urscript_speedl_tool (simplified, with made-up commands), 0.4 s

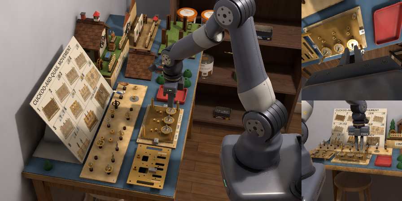R 85 1071 1227, 0 100 0, 21 0 98, 17. Camera 1160, 0 65 76, 100 0 0

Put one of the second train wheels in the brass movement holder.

speedl(in_tool([0.070, -0.145, -0.025, 0.00, 0.00, 0.00]), a=5)
rq_move(217)
